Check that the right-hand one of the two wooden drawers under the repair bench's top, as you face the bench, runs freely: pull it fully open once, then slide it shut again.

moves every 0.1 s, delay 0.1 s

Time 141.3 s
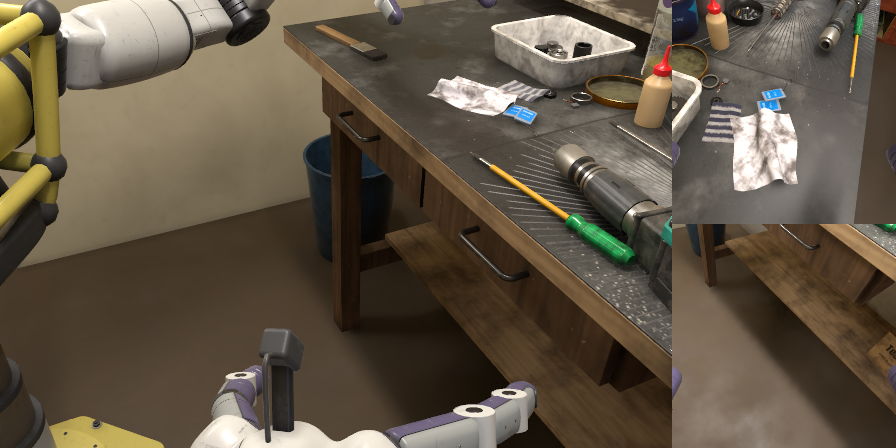C534 R505614340535551579594479472202t529383735i529616735m471616735r471384735e393653253 L543575523552554434426490434202t529617735i529383734m471383734r471617734e439616632

hold
R500500500 L500499500
L500497500
R500501500e497498500 L500495500e500496499
Re495496500 L500492500e500493499
Re494494501 L499490500e499491499
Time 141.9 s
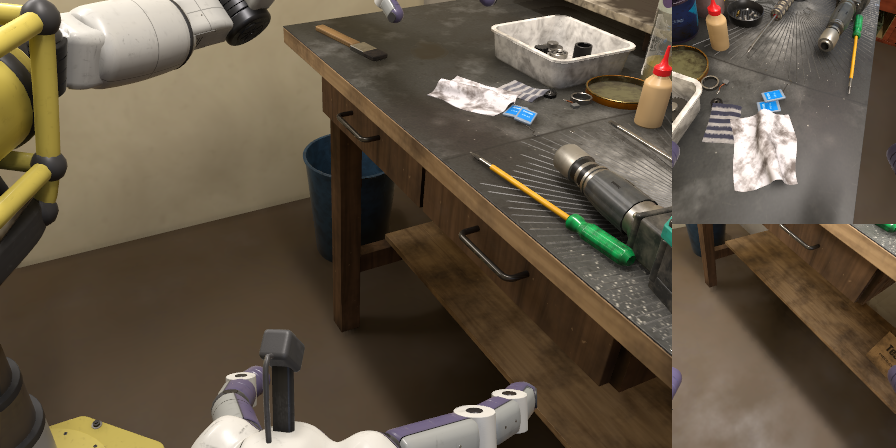C534 R505614340535551579594479472202t529383735i529616735m471616735r471384735e393653253 L543574523552554434426490434202t529617735i529383734m471383734r471617734e440615632

Re494494501 L499489500e500490499
Re493493501 L500486500e500487499
Re492492500 L500485500e500485499
R500501500e491491501 L500483500e500483499
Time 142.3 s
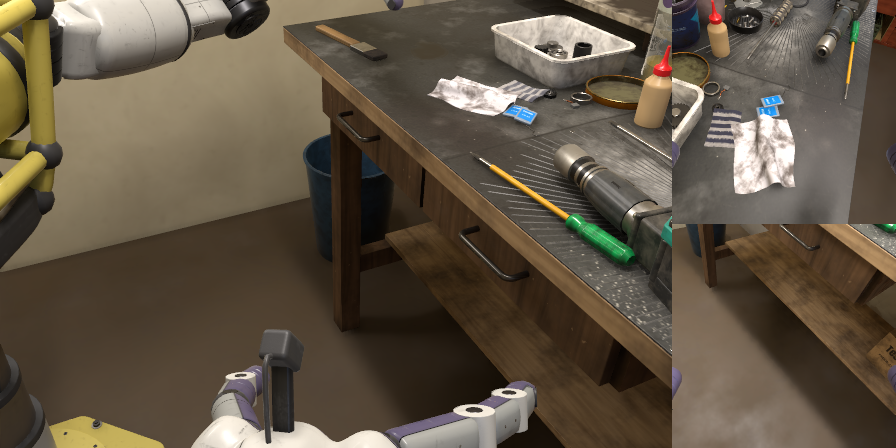C534 R505614340535551579594479472202t529383735i529616735m471616735r471384735e390650253 L543568523552554434426490434202t529617735i529383734m471383734r471617734e440610631

Re490490501 L500482500e499482499
Re490489501 L500481500e499480499
Re490488501 L500480500e500480499
Re490488501 L500479500e500480499
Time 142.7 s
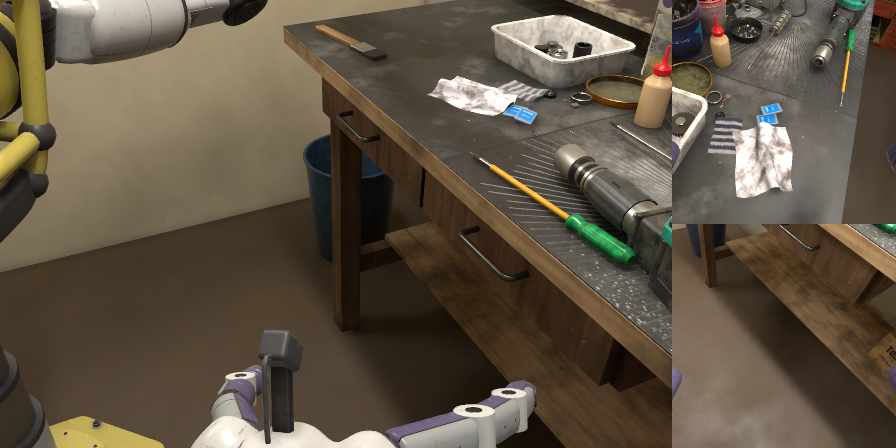C534 R505614340535551579594479472202t529383735i529616735m471616735r471384735e386646254 L543560523552554434426490434202t529617735i529383734m471383734r471617734e439602631

Re490488501 L500478500e500479499
Re491488501 L500478500e501479498
Re491488501 L501477500e501479498
Re491488501 L500478500e501479499
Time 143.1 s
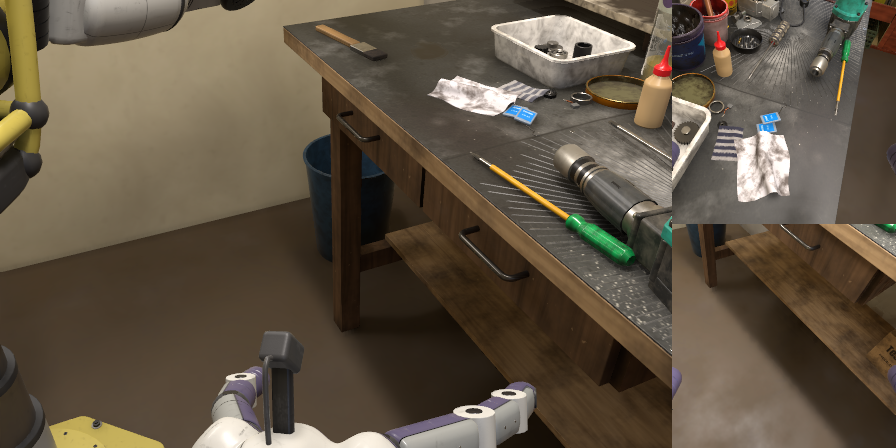C534 R505614340535551579594479472202t529383735i529616735m471616735r471384735e382641255 L543551523552554434426490434202t529617735i529383734m471383734r471617734e440593630

Re491488501 L500479500e500480499
Re492488502 L500480500e500480499
Re492488502 L500481500e499481500
Re492487502 L500482500e499481500
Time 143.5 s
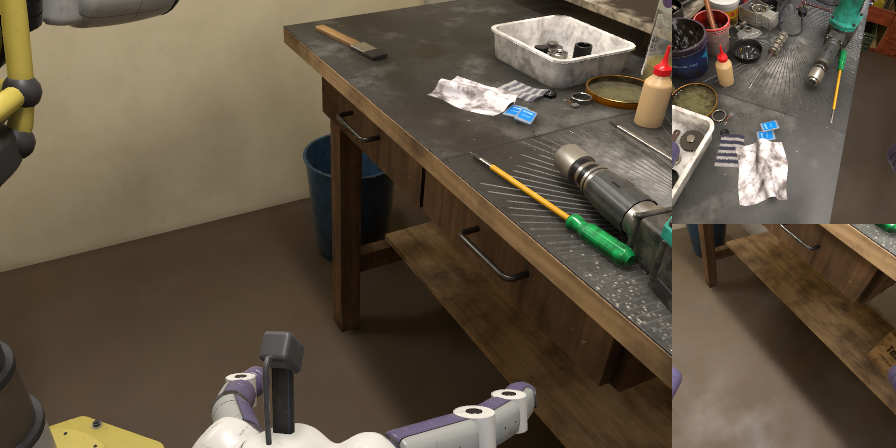C534 R505614340535551579594479472202t529383735i529616735m471616735r471384735e378636255 L543542523552554434426490434202t529617735i529383734m471383734r471617734e440585629

R500500500e492486502 L501484500e498481501
Re493487501 L500486500e498483501
R500499500e494490501 L500487500e499486501
Re496493501 L500489500e500489500
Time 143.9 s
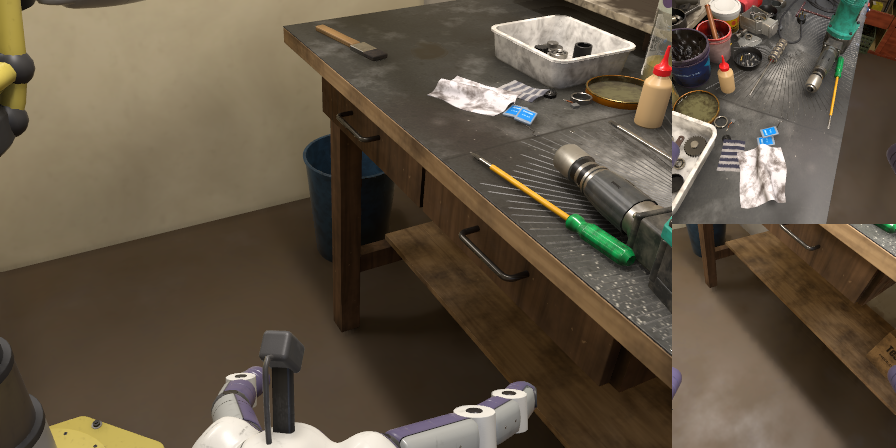C534 R505614340535551579594479472202t529383735i529616735m471616735r471384735e375630256 L543534523552554434426490434202t529617735i529383734m471383734r471617734e439577629

Re497494501 L500491500e500491500
L500493500e500493500
L500495500
hold
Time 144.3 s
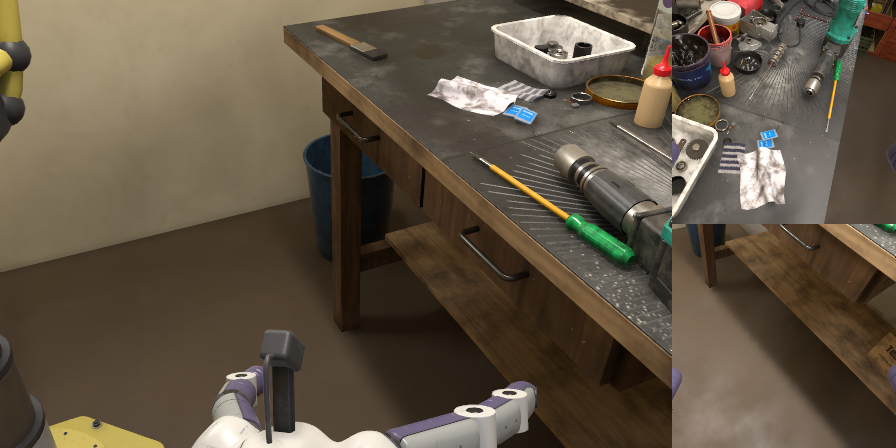C534 R505614340535551579594479472202t529383735i529616735m471616735r471384735e373628257 L543531523552554434426490434202t529617735i529383734m471383734r471617734e439573630

hold
hold
hold
hold
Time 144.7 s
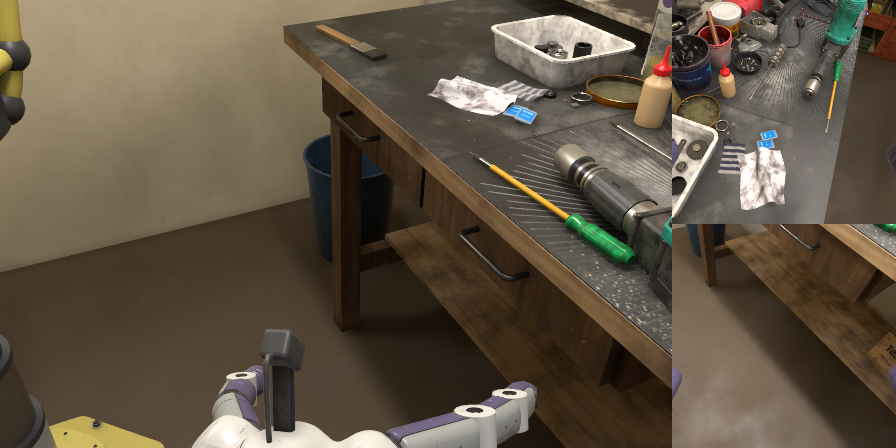C534 R505614340535551579594479472202t529383735i529616735m471616735r471384735e373628257 L543530523552554434426490434202t529617735i529383734m471383734r471617734e439572629

R501501505502502502500t500505500i500496500m500496500r500504500
R502504510505503503500t500512500i500488500m500488500r500512500
R504507517509505505500t500511500r500511500
R505509523513507507500t500509499i500489499m500489499r500511499
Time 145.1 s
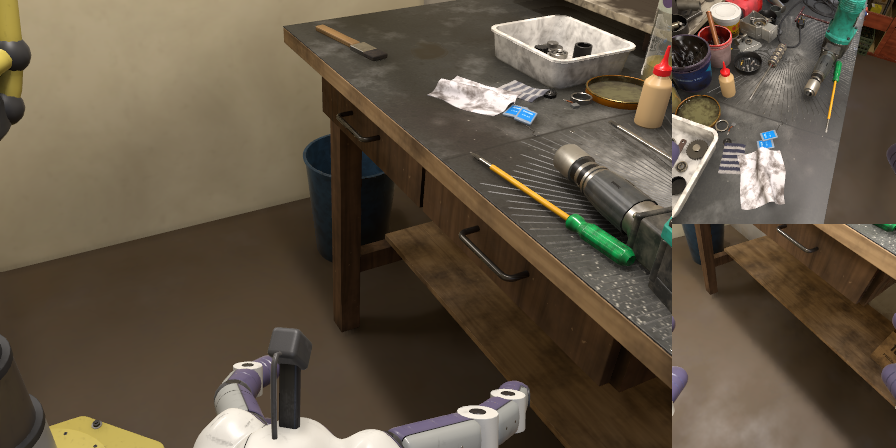C534 R505615343536549580593483468189t529393735i529607735m471607735r471393735e373629257 L543530523552554434426490434202t529617735i529383734m471383734r471617734e439572629

R506511527514509509500t500506500i500489500m500489500r500511500
R506511528514509509500t500505500i500489500m500489500r500511500
R506511528515509508500t500506500i500488500m500488500r500512500
R506512529515510508500t500507500i500489500m500489500r500511500
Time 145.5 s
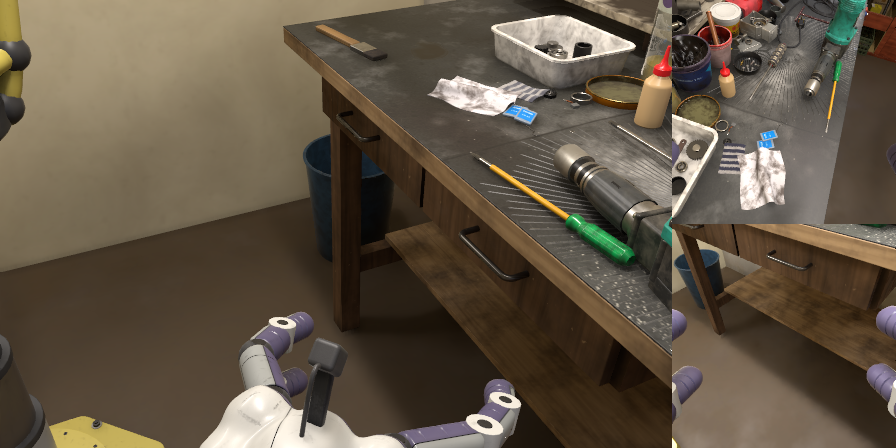C534 R508619355540537584589505455166t529402735i529594735m471594735r471407735e371637263 L543530523552554434426490434202t529617735i529383734m471383734r471617734e439572629

R506511528515510508500t500508500i500488500m500488500r500511500
R505511529515509508500t500508500i500488500m500488500r500512500
R505512529515509508500t500509500i500488500m500488500r500512500
R506512528515510508500t500509500i500488500m500488500r500512500
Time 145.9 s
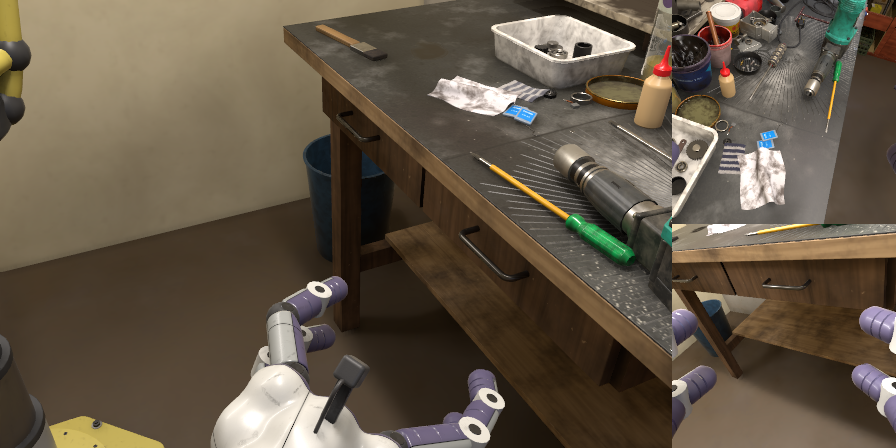C534 R511623368547525585580527447140t529412735i529578735m471578735r471422735e367648270 L543530523552554434426490434202t529617735i529383734m471383734r471617734e439572629

R505511529515510508500t500510500i500488500m500488500r500512500e485527527
R505510529515510508500t500510500i500488500m500488500r500512500
R506511530515510508500t500510500i500488500m500488500r500512500
R506511529514510508500t500510500i500488500m500488500r500512500
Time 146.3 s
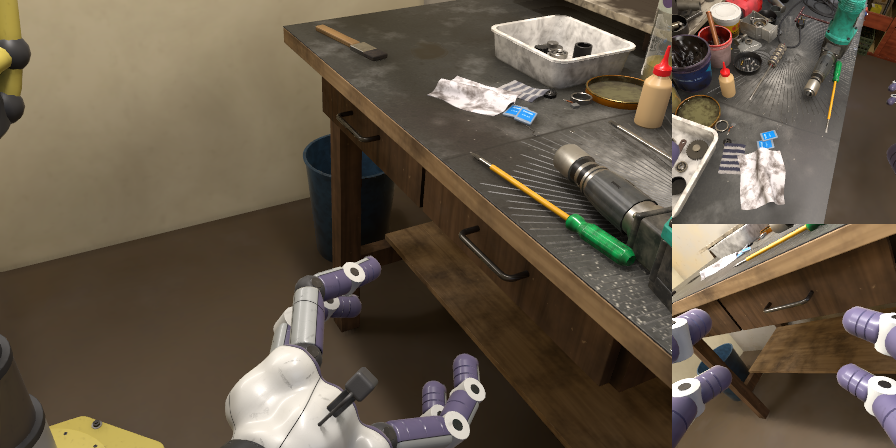C534 R514628380556514582567550445112t529425735i529563735m471563735r471436735e362658281 L543530523552554434426490434202t529617735i529383734m471383734r471617734e439572630

R505511529514510508500t500511500i500488500m500488500r500512500
R505510529515510508500t500512500i500488500m500488500r500512500
R505512530515510509500t500512500i500488500m500488500r500512500
R505512531515510509500t500512500i500488500m500488500r500512500e488527545
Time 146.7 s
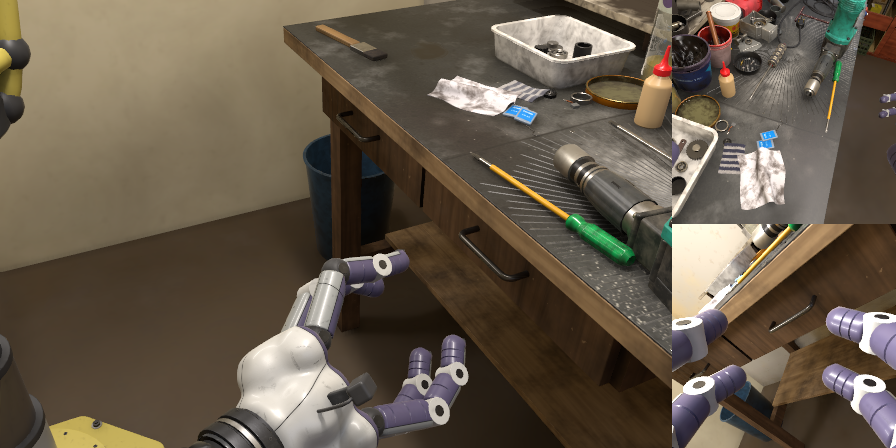C534 R517632393566505575552570450083t529440735i529548735m471548735r471451735e358668292 L543530523552554434426490434202t529617735i529383734m471383734r471617734e439572630

R505510530514510508500t500512500i500488500m500488500r500512500e487528553
R505510531514510509500t500512500i500488500m500488500r500512500e486528562
R506510529514510509500t500512500i500488500m500488500r500512500e486526569
R506511530514510509500t500512500i500495500m500495500r500506500
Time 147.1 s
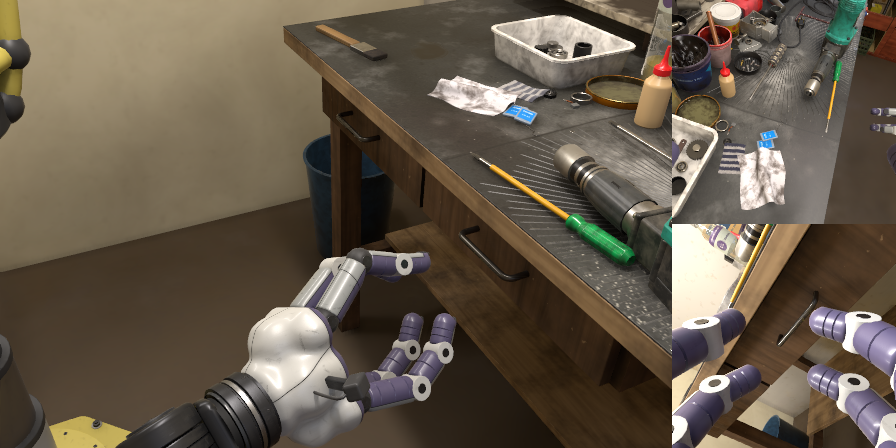C534 R520636405575500566535585461052t529456735i529533735m471533735r471466735e353679313 L543530523552554434426490434202t529617735i529383734m471383734r471617734e439572630

R506510529514510509500t500512500i500495500m500495500r500506500e484520578
R506509528513510509500t500512500i500496500m500496500r500504500e484514579
R505509526512510508500t500503499i500492498m500492498r500508498e483509580
R505510528513510509500t500502500i500498500m500498500r500501500e484504576
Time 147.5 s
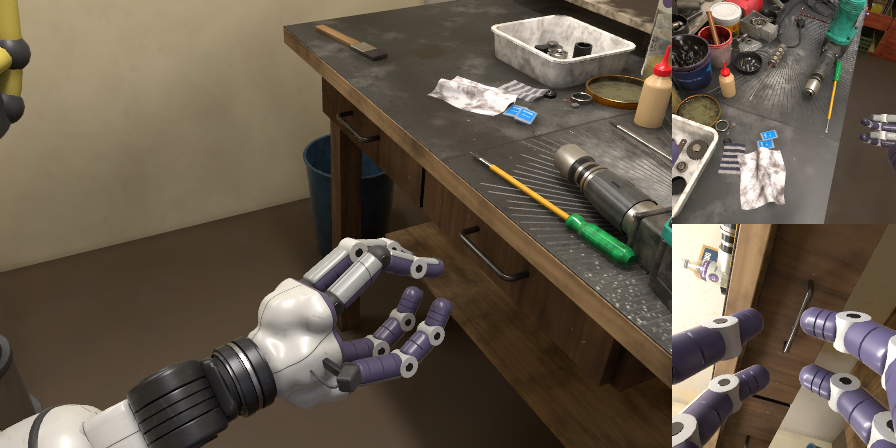C534 R523640417583497556519595477029t529472735i529526735m471526735r471474735e347687344 L543530523552554434426490434202t529617735i529383734m471383734r471617734e439572630

R505510528513510509500t500505499i500494498m500494498r500506498e486500571
R506509528513509509500t500512496i500487495m500487495r500514495e487495571
R504508523511508508500t500502499i500498499m500498499r500502499e488492565
R503505518508506506500t500497502i500507503m500507503r500493503
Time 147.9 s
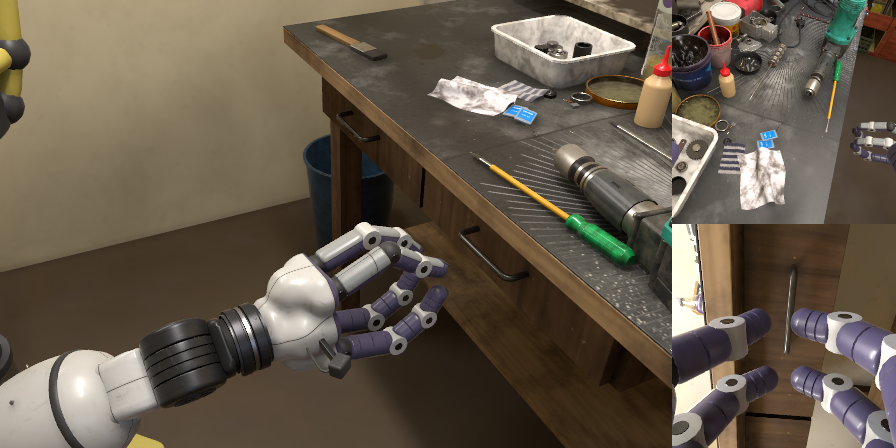C534 R525644428589498545505600495011t529479732i529516731m471516731r471485731e341687372 L543530523552554434426490434202t529617735i529383734m471383734r471617734e439572630

R502504510504504504500r500490504
R501502504i500505502m500505502
Rr500498500
hold
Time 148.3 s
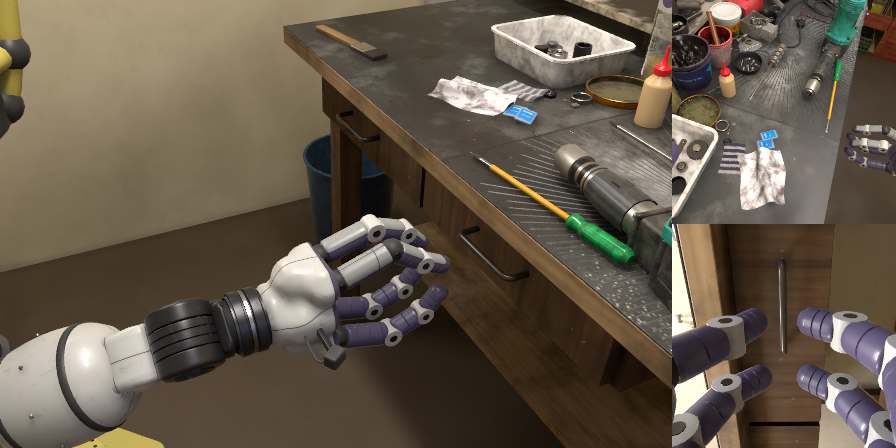C534 R526645432591500540500600500025t529474735i529525735m471525735r471476735e338684387 L543530523552554434426490434202t529617735i529383734m471383734r471617734e439572630

hold
R505500501
R513500503
R522500506
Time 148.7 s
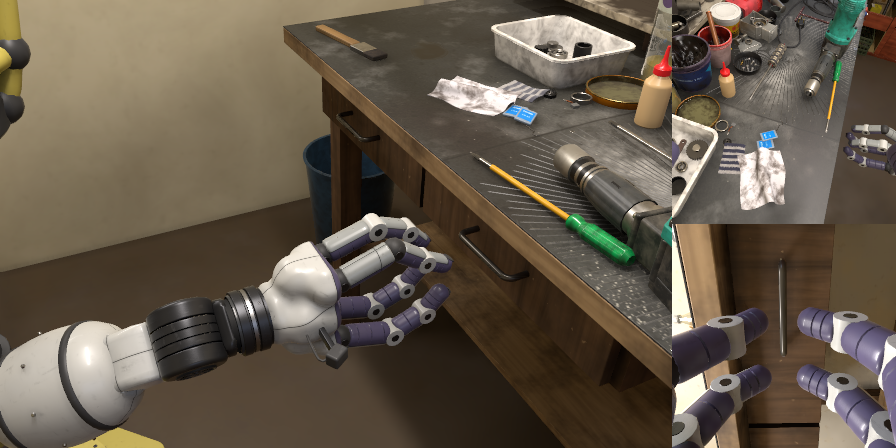C534 R528645432591500540500600500025t529474735i529525735m471525735r471475734e339684388 L543530523552554434426490434202t529617735i529383734m471383734r471617734e439572630

R528500508
R530499508500501500500
R531499508
R526500508
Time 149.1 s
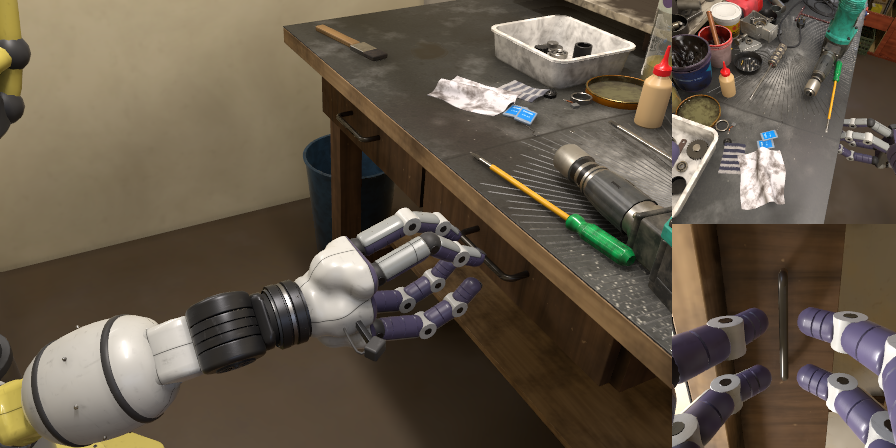C534 R540645435591499540500600500025t529474735i529525735m471525735r471475734e350683389 L543530523552554434426490434202t529617735i529383734m471383734r471617734e439572630

R521500508t500502500i500498500m500498500r500501500
R513500506t500506500i500495500m500495500r500505500
R508500503i500495500m500495500
R504500501t500506500i500494500m500494500r500505500
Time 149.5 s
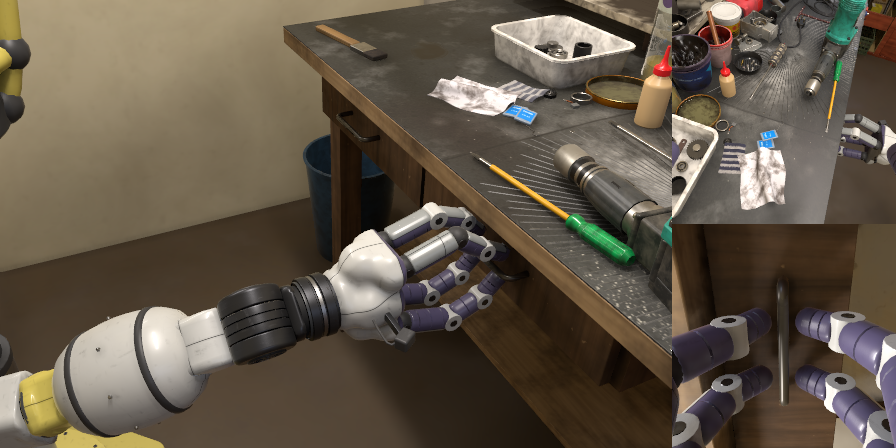C534 R548645439591500540500600500020t529477735i529523735m471523735r471476735e359680391 L543530523552554434426490434202t529617735i529383734m471383734r471617734e439572630

R502500501t500506500i500494500m500494500r500505500
R501500501t500506500i500494500m500494500r500505500
Rt500506500i500494500m500494500r500505500
Rt500506500i500494500m500494500r500505500
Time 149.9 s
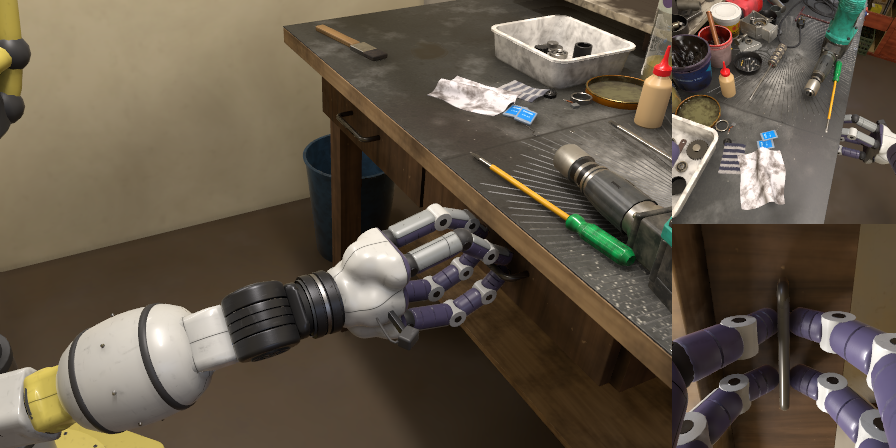C534 R549645439592500540500600500003t529486735i529515735m471515735r471483735e360680392 L543530523552554434426490434202t529617735i529383734m471383734r471617734e439572630

Ri500495500m500495500r500505500
Rt500500499r500505500
R497500498t500507497i500492496m500492496r500506497
R492500496t500515493i500480490m500481490r500518491
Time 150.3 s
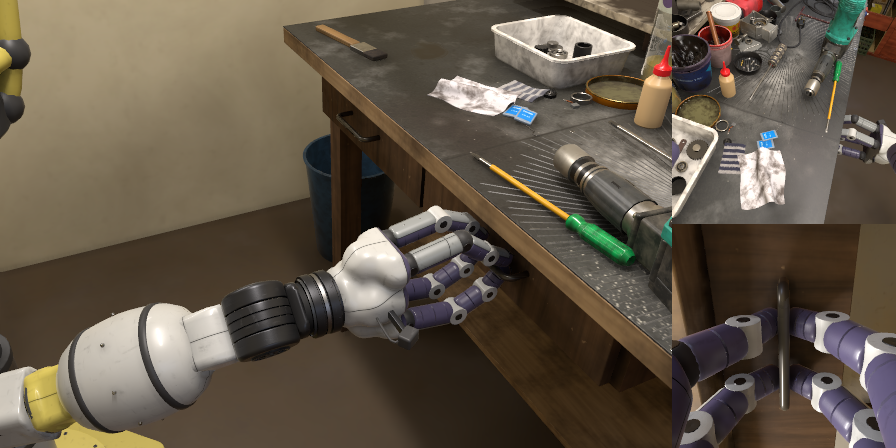C534 R549645439592500540500600500000t529488735i529512736m471511735r471488735e360680392 L543530523552554434426490434202t529617735i529383734m471383734r471617734e439572630

R483500493t500523489i500470484m500470484r500528485
R474500489t500522489i500470484m500472485r500526486
R466501485i500476487m500471485
R459502482r500529485
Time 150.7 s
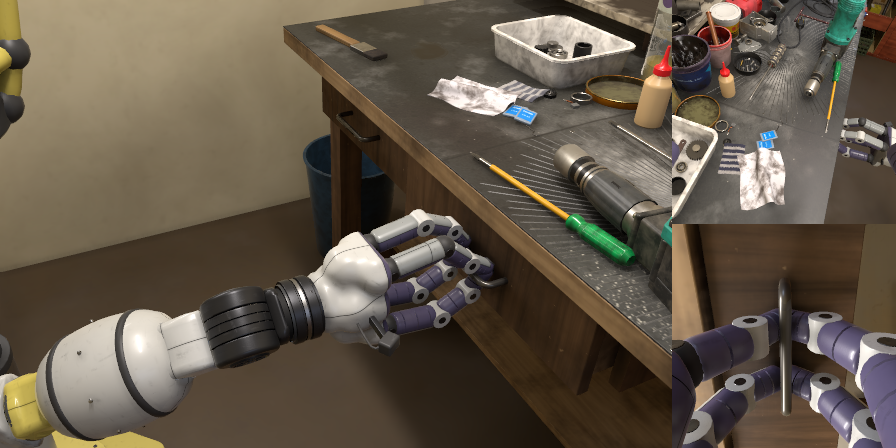C534 R541645435591500541500600500000t529496732i529503732m471508733r471489733e354681390 L543530523552554434426490434202t529617735i529383734m471383734r471617734e439572630

R454502480t500516492r500529486
R450502479
R449502478e449506484
R450502479
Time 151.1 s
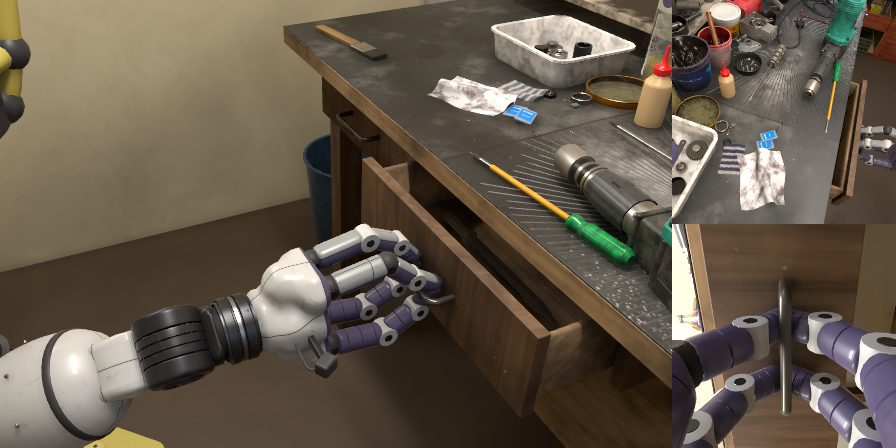C534 R521645427591501541500600500000t530496732i529503732m471508733r471489733e336685385 L543530523552554434426490434202t529617735i529383734m471383734r471617734e439572630

R449502479
R449502479
R450502479
R449502479
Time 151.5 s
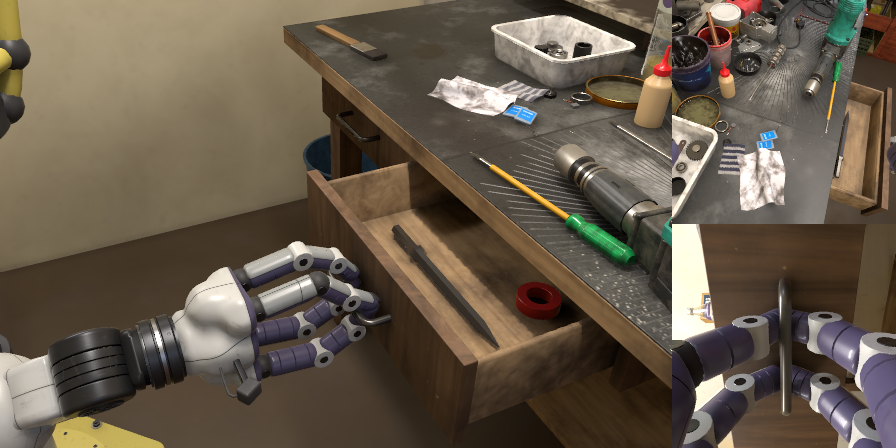C534 R499645417591500541500600500000t530496732i529503732m471508733r471489733e315686375 L543530523552554434426490434202t529617735i529383734m471383734r471617734e439572630

R452502480
R457502483
R464501486
R469501488
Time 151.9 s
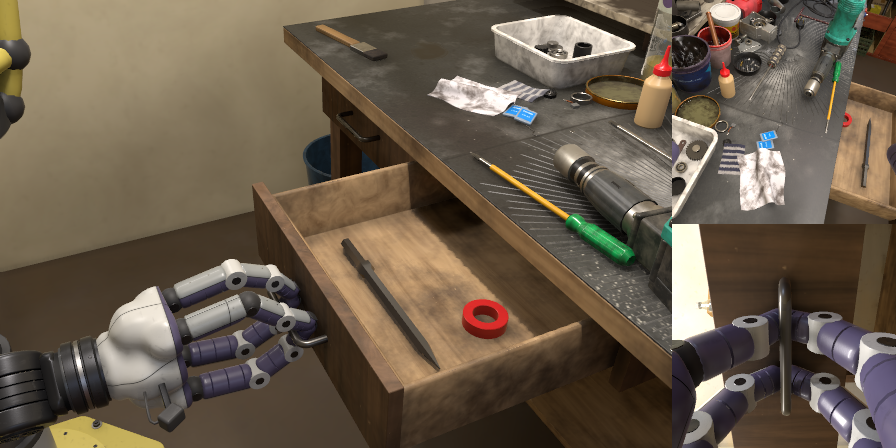C534 R480645408591500541500600500000t530496732i529503732m471508733r471489733e294683364 L543530523552554434426490434202t529617735i529383734m471383734r471617734e439572630

R476501491
R480502493e476490489
R485502495
R487501496
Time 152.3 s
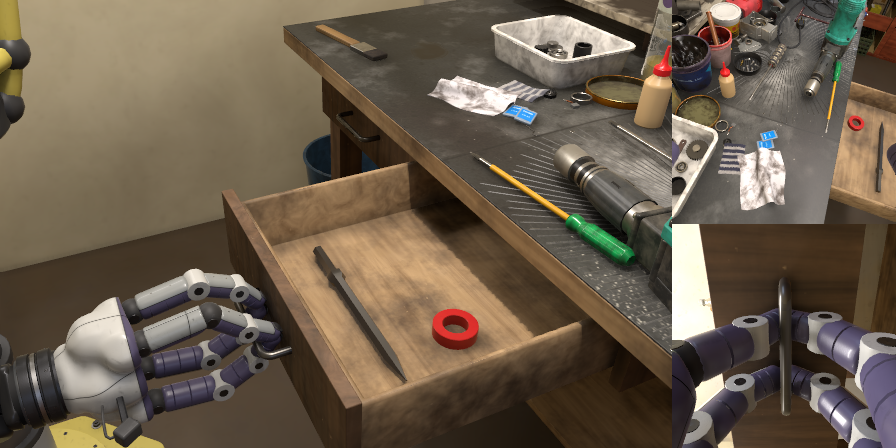C534 R470645404591500541500600500000t530496732i529503732m471508733r471489733e282679356 L543530523552554434426490434202t529617735i529383734m471383734r471617734e439572630

R490501498t500517491i500478488
R492502498
R492501498i500476486
L499499500
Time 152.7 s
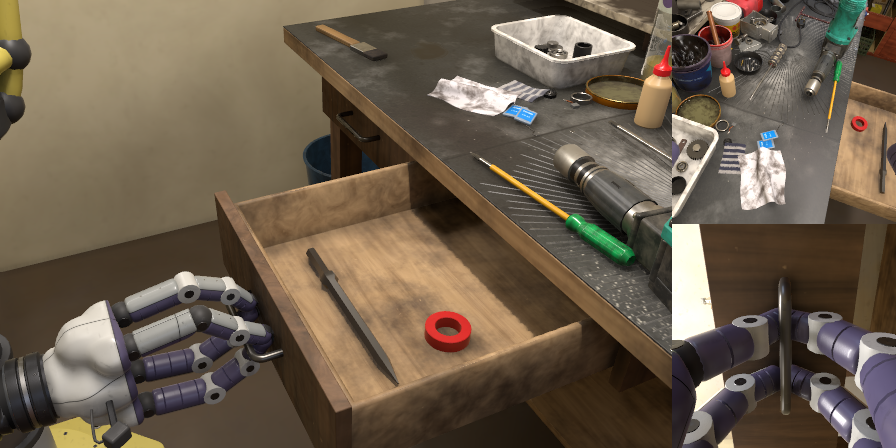C534 R468645403591500541500600500000t530496732i529503732m471508733r471489733e279678353 L543530523552554434426490434202t529617735i529383734m471383734r471617734e439572630

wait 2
R493501499
R498501501
R505501504
R517501509
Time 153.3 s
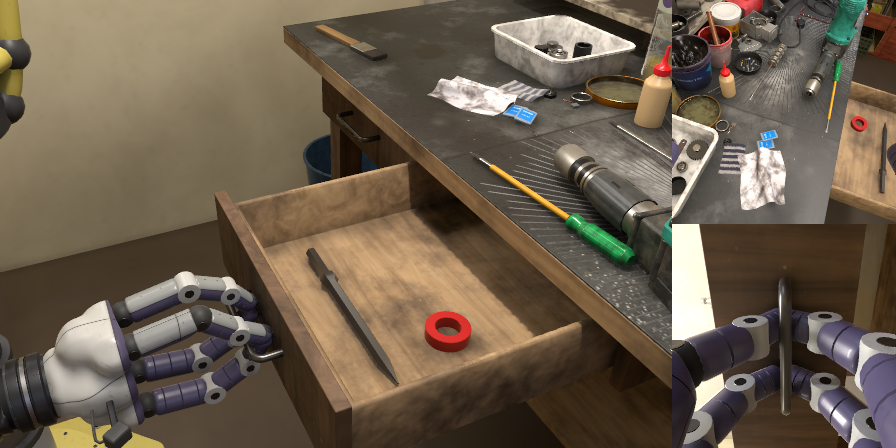C534 R468645403591500541500600500000t530496732i529503732m471508733r471489733e280678353 L543530523552554434426490434202t529617735i529383734m471383734r471617734e439572630

R530501514 L501500500
R541501518
R545502520
R549501522
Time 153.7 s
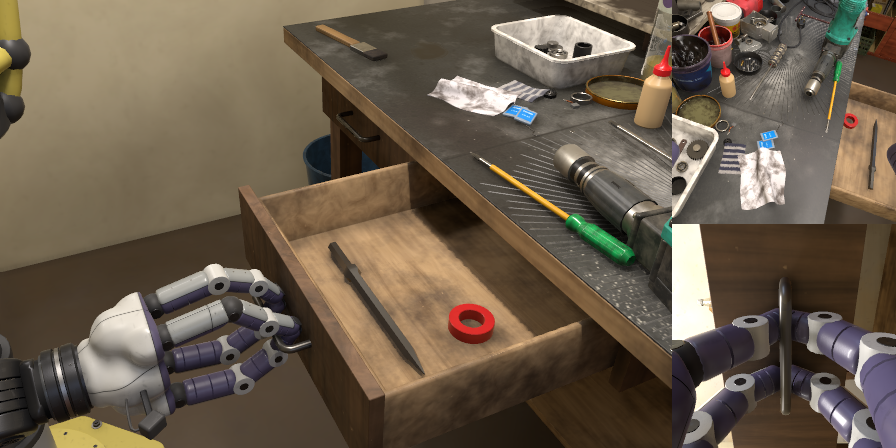C534 R479645408591500542501600499000t530496732i529503731m471508733r471489733e292682361 L543530523552554434426490434202t529617735i529383734m471383734r471617734e439572629

R551501523e550507540
R552501523 L500501500
R550501522
R551501523 L500500501
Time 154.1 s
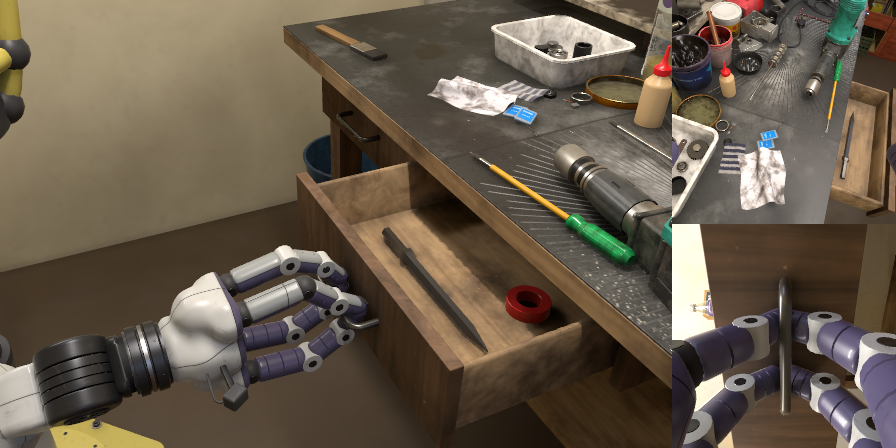C534 R501645418591500542501600499000t530496732i529503731m471508733r471489733e314686372 L543530523552554434426490434202t529617735i529383734m471383734r471617734e439572629

R552501523
R552501523
R550501522
R546501520
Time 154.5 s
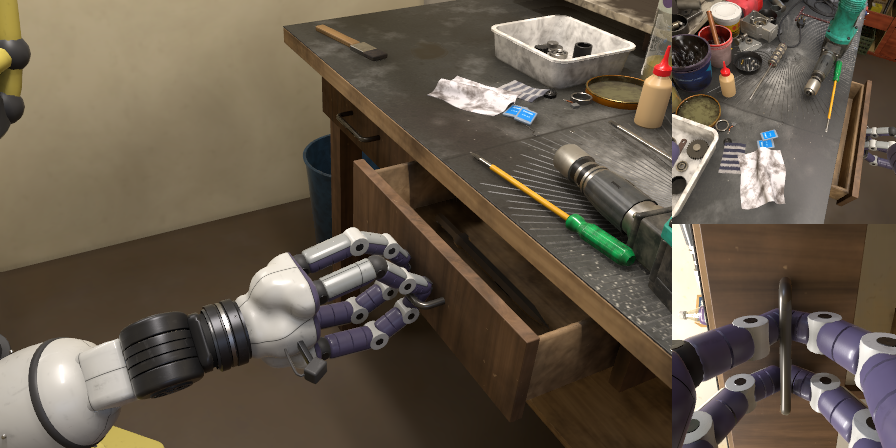C534 R523645427591499542501600500000t530496732i529503731m471508733r471489733e336686382 L543530523552554434426490434202t529617735i529383734m471383734r471617734e439572629

R542501518
R534501515
R528501512
R521501509
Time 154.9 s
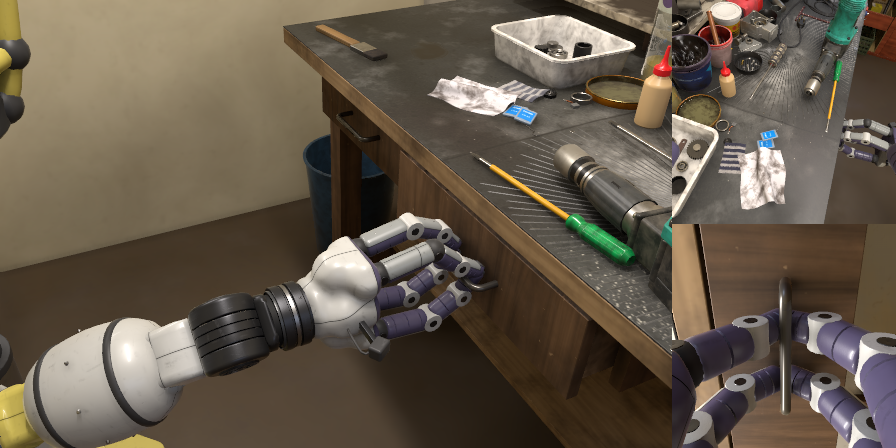C534 R539645435591499542501600499000t530496732i529503731m471508733r471489733e353683387 L543530523552554434426490434202t529617735i529383734m471383734r471617734e439572629

R517501507
R513501505
R509502503
R506502502
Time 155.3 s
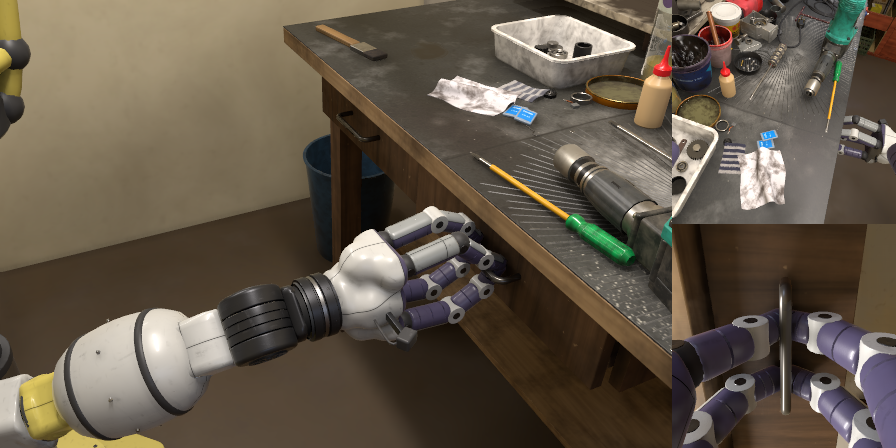C534 R548645439591500542501600499000t530496732i529503731m471508733r471489733e360681389 L543530523552554434426490434202t529617735i529383734m471383734r471617734e439572630

R505502502
R505501501
R504501501
R503502501
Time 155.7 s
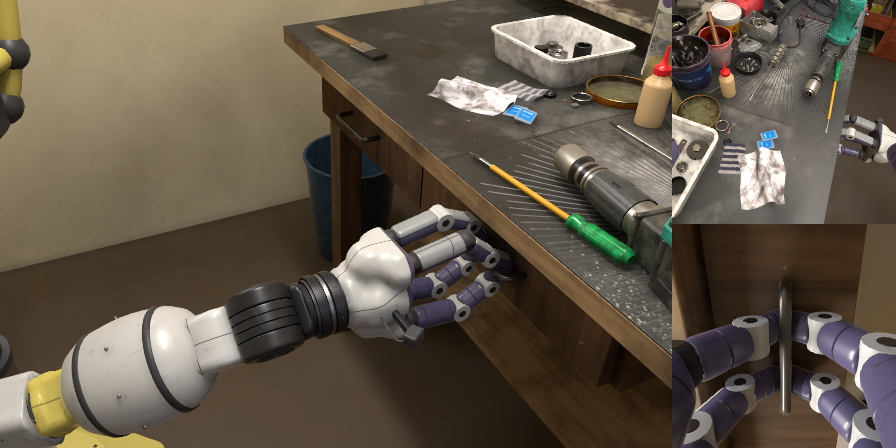C534 R550645440591500542500600499000t530496732i529503731m471508733r471489733e362680390 L543530523552554434426490434202t529617735i529383734m471383734r471617734e439572630

R503502501
R504502501
R504502501
hold
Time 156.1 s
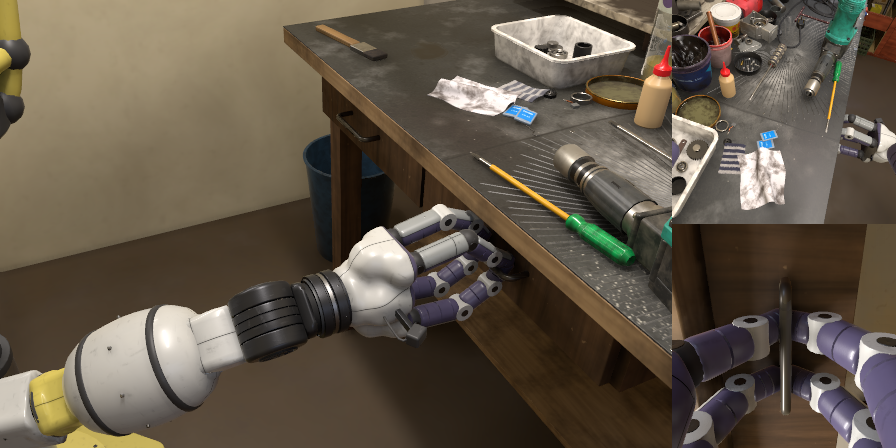C534 R551645440591500542500600499000t530496732i529503731m471508733r471489733e363680390 L543530523552554434426490434202t529617735i529383734m471383734r471617734e439572630

hold
R502502500t500508496i500488494m500485493r500515493
R501502499t500500499i500499500m500499500r500501500
R500502499t500498500i500502500m500502500r500498500
R499501499t500496500i500504500m500504500r500497500
R496500498t500489500i500513500m500510500r500490500
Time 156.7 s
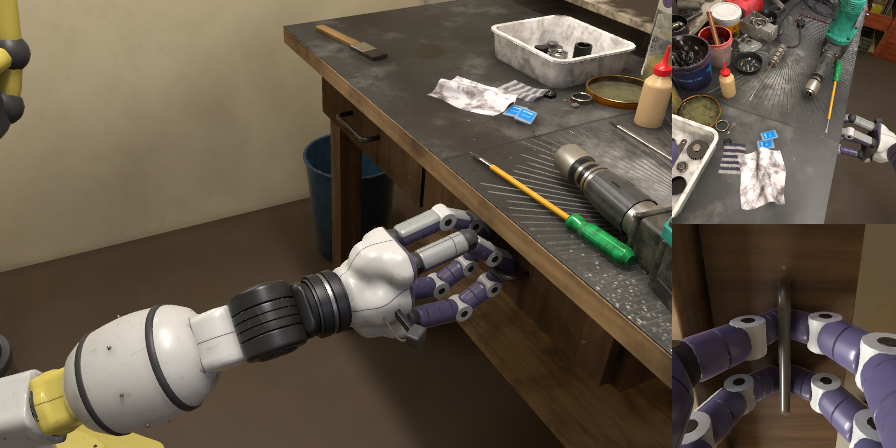C534 R551645440591500541500600500000t530493733i529504732m471509733r471487733e362680391 L543530523552554434426490434202t529617735i529383734m471383734r471617734e439572630

R492500496t500481501i500524502m500515501r500486501
R485499493t500480501m500514501r500489501
R478500491t500490502i500511502
R468500487t500499501i500502501
